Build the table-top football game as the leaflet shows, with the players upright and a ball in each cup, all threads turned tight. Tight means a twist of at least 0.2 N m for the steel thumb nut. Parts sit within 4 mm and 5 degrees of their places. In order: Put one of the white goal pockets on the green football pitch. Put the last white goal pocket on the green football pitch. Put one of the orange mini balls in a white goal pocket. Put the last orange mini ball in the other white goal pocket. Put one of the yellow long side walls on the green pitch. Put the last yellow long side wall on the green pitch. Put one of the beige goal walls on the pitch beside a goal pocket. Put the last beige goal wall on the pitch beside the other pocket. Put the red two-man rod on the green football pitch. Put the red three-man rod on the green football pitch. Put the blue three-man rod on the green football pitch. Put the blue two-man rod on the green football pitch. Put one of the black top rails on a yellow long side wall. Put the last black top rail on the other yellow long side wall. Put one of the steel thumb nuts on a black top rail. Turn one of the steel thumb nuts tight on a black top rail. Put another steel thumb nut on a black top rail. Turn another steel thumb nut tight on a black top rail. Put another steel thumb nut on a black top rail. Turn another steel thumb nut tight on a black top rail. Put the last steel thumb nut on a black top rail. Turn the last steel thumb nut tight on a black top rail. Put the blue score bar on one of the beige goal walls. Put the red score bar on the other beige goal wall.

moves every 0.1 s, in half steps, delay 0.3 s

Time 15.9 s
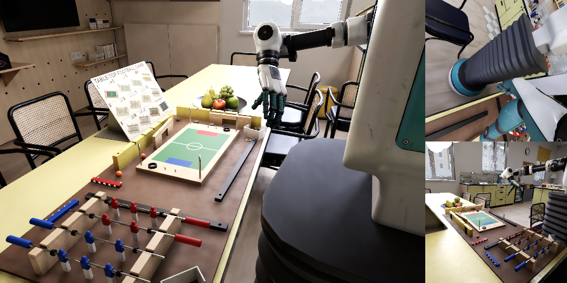C527 R533571440466594503535515407096t515488623i521606624m504606625r487607622l472604602e609509440

R390440579495554559500
R397430591492558560500
R409424603489562560500
R423418615488564559500
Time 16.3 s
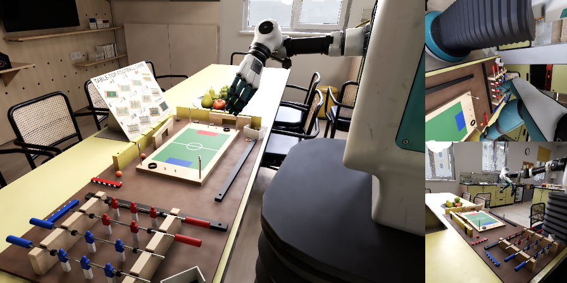C527 R510563452437576516497518402096t515488623i521606624m504606625r487607622l472604602e609518439

R440416625486566558500
R460420631482568557500
R478430634477568554500
R495440637474568552500
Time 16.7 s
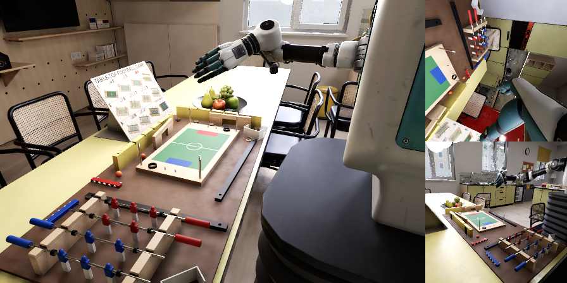C527 R492546475424549542451499413096t515488623i521606624m504606625r487607622l472604602e605528437

R510454634470568550500
R523470627468566546500
R531490618466564541500
R534506603464560537500
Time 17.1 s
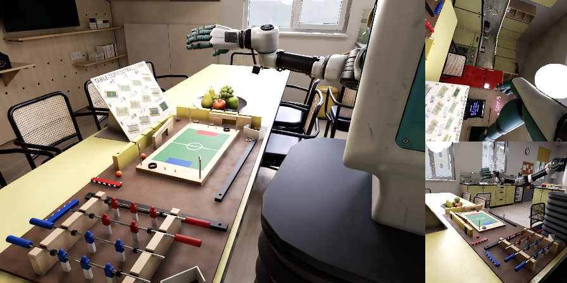C527 R490533504435533569424463446096t515488623i521606624m504606625r487607622l472604602e598538435

R535522590461558533500
R533534573461552529500
R529544559461548524500
R525550546461542522500
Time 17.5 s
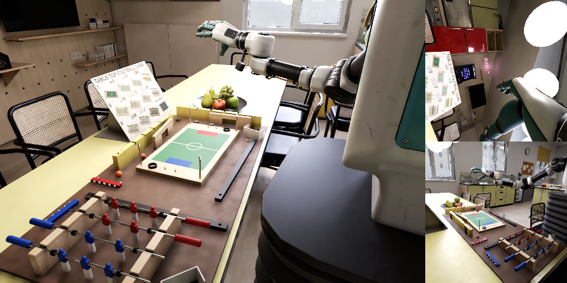C527 R497532528459538583426433494096t515488623i521606624m504606625r487607622l472604602e588545433

R519552531463538518500
R513552521466534516500
R509550512468528512500
R507546504472524510500
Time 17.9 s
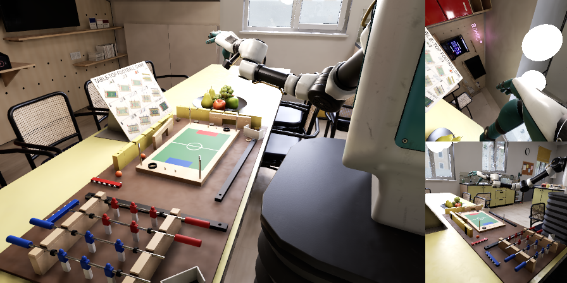C527 R503544540477556580442426535096t515488623i521606624m504606625r487607622l472604602e577550431

R504540497477520508500
R501534494481516505500
R500522496484510505500
R500512496489506503500
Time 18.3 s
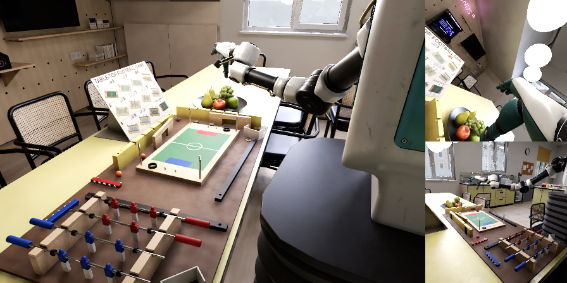C527 R505554542485569571456431558096t515488623i521606624m504606625r487607622l472604602e569551430

R500504496
hold
hold
hold
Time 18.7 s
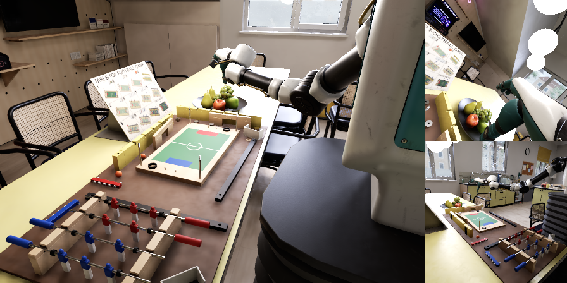C527 R505560542488576563464437569096t515488623i521606624m504606625r487607622l472604602e565552429

hold
R502494497
R503490495
R504490493
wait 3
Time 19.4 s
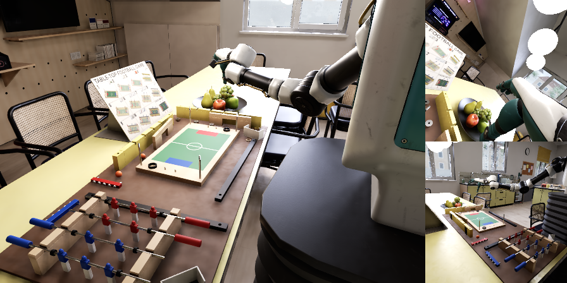C527 R505560541488577563464437569096t515488623i521606624m504606625r487607622l472604602e565552429

R499498497
R499506497e496508503
R500522496e499524502
R502540497e501540503
R501550498e501548503
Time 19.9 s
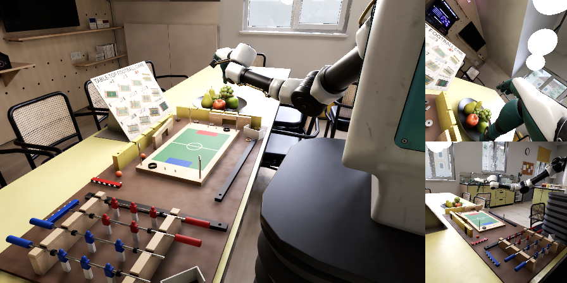C527 R505560541488577563464437569096t515488623i521606624m504606625r487607622l472604602e565552429

R501550498e501550503
R502544497e503548504
R502536497500500500500e502544505
R500536496e502544505
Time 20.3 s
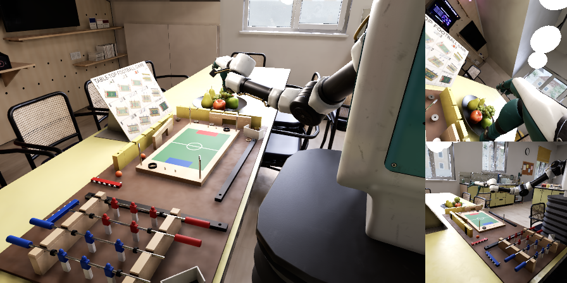C527 R505570541489577563464437569096t515488623i521606624m504606625r487607622l472604602e566559429

R500536496e502544505
R502536497e502544505
R502536497e503544506
R501534498e503544506
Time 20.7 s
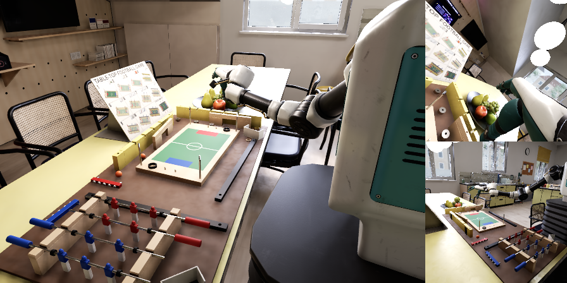C527 R505579541489577563464438569096t515488623i521606624m504606625r487607622l472604602e566569430

R501532498e505544507
R502524497e506542510
R500510496e505530507
R500496496
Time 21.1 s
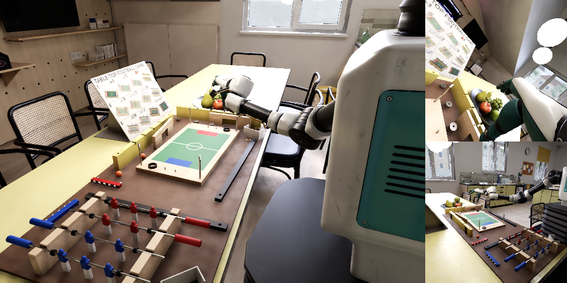C527 R506588541489577563464438570096t515488623i521606624m504606625r487607622l472604602e568578430

hold
hold
hold
hold
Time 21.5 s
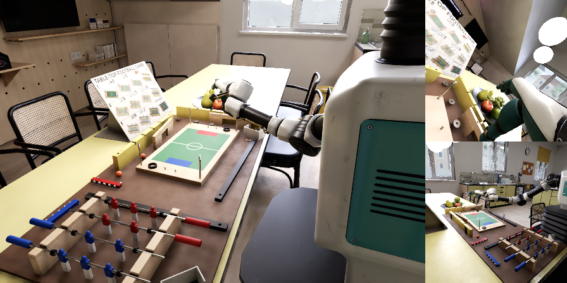C527 R505590541489577563464438569096t515488623i521606624m504606625r487607622l472604602e569584432

hold
Rr500499500
Ri501500500m501500500r500480501l501492504
Ri502500500m502500500r501448487l503463506
Ri502500500r502438457l507439486
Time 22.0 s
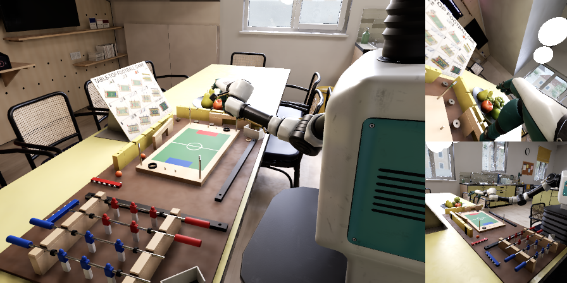C527 R505590541489577563464438569096t515488623i521606624m504606625r487607622l472604602e569584432

Rr502459447l506447460
Rl504474456
Rr501499488l500497474
Rr500500498l500500492
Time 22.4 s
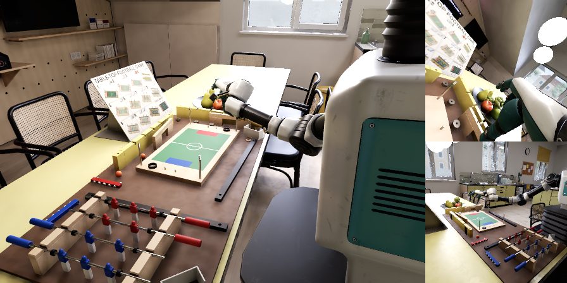C527 R505590541489577563464438569096t515488623i523605624m506606625r488553606l475564607e569584432

R504496497r500500498l501500498
R517500494491494500500l501500498
R535502490483488497500t500501500m500499500r500500498
R549504486475484495500r500500498l500500498
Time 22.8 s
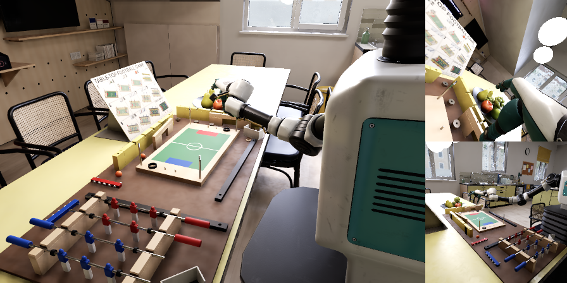C527 R505590541489577563464438569096t515488623i523606624m506606625r490540570l478539564e569584432

R554506484471482495500i500499500l500500498
R555508483466478495500
R555508480466478495500t501501500m500499500
R555508480468480496500
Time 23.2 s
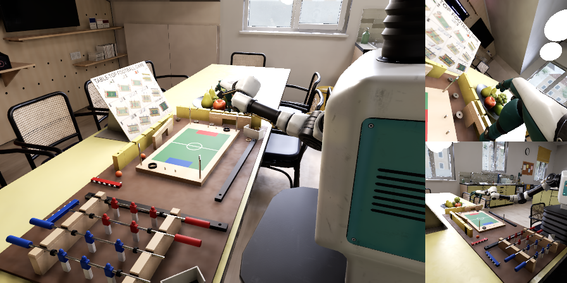C527 R511591539486583554458445573096t515488623i523606624m506606625r490540567l479539561e578580434

R552508481468480496500t501501501i501500501
R551508482468480496500
R551508482468482496500t499500501m500499500
R556512481466480495500t499500500i500499500
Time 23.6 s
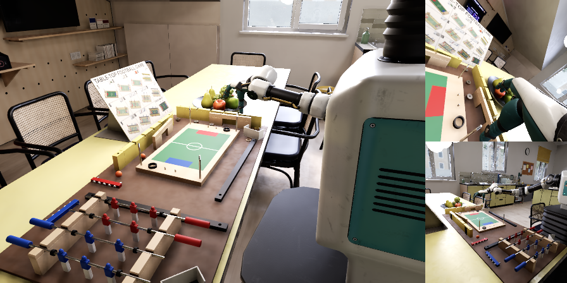C527 R522594535483593532446464576096t516489623i523604624m506605625r490540566l479539560e595566439

R561520481463478496500t499500500
R557540479465478497500
R548562479470480497500i500503499
R530564482479486497500
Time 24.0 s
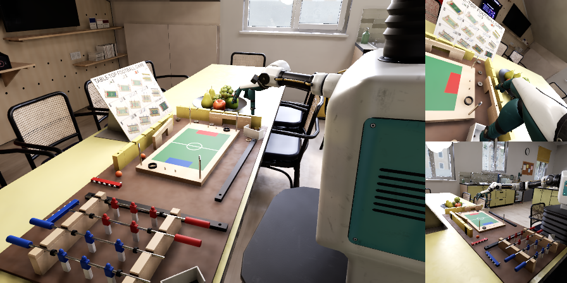C527 R531597532483598512436480574096t516490624i524603625m506604625r490540566l479539560e601551442

R511550488489492499500
R502526492
hold
hold
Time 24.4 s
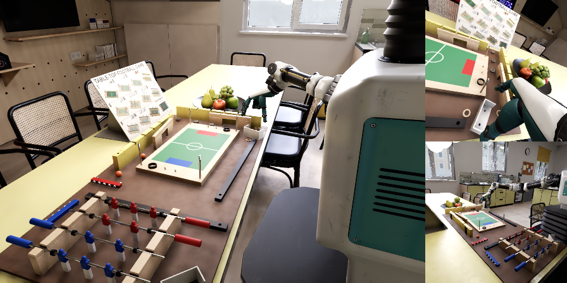C527 R543608529486598486425499566096t515490624i524600626m506604625r490540566l479539560e591558443

hold
R501496494
R501498494
R502512492
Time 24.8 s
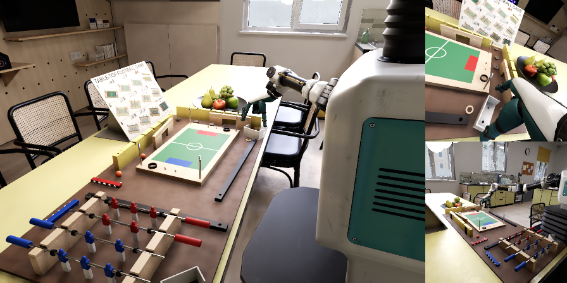C527 R543612528486598484424500565096t515490624i524600626m506604625r490540566l479539560e589560443

R503526490
R503536490
R502532492
R501520494
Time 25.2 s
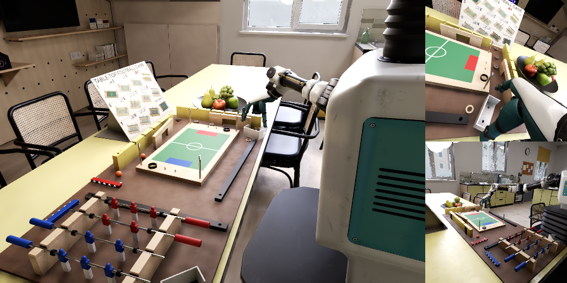C527 R543613528487598484424500565096t515490624i524600626m506604625r490540566l479539560e589560443

hold
hold
Rt500507500i500498499m500494500
Rt500513500i500492499m500488500
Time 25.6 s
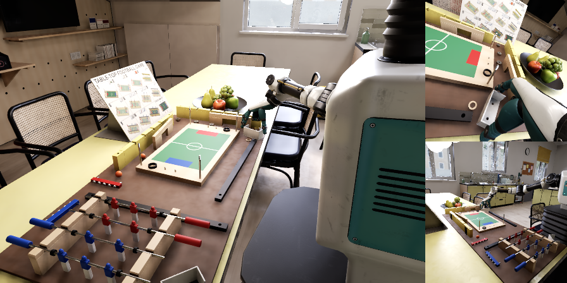C527 R543621527486598484424500565096t515490624i524600626m506604625r490540566l479539560e587563443

Rt500513500i500491499m500488500
Rt500512500i500490500m500488500
Rt500503500i500499500m501500500
Rt500509501i500497501m500498500r500501499l500501498
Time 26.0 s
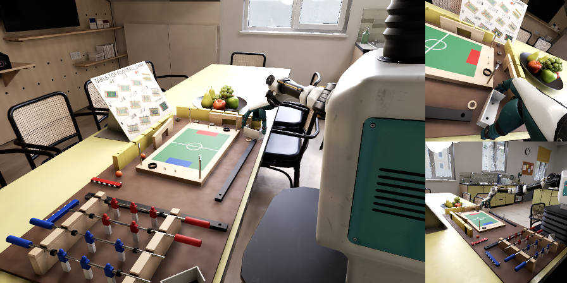C527 R543621528486598484424500565084t515497624i523596626m506598625r490540566l479539560e587563443

Rt500515501i500495501m500496500r500500497l501500497
Rt501517501i499492501m500493500r500500497l501500497
R501492494m500492499r500500497l501500497
R501482494t501515500i499491501r500500497
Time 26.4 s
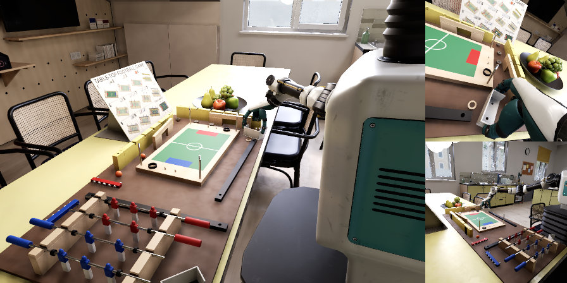C527 R543621528487598484424500565077t515501624i524593625m506594625r490540566l479539559e587563443

R500472496r500500497l500500498
R502464497m500492500r500500497l500500498
R501466494
R501476494r500501497l500501498
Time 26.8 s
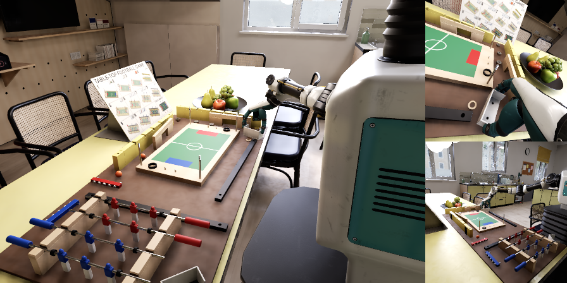C527 R543620527487598484424500565075t515503625i523593626m506593625r490540562l479539556e587563443

R501488494
hold
Ri500492500r500501499l500501499
hold
